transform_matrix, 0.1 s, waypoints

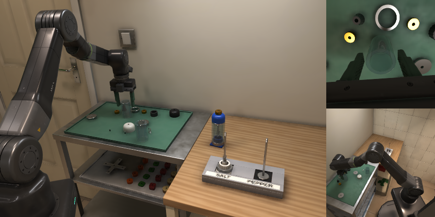R 378 567 74, 0 0 -100, 91 -42 0, 63. Base. Camera 364 -651 603, 14 89 -43, 98 -19 -7
matrix: 0.420 0.908 0.001 0.378 0.908 -0.420 0.000 0.567 0.000 0.001 -1.000 0.074; gripper: 0.063
base: 0.000 0.000 0.000

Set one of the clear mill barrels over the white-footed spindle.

gripper: 0.023
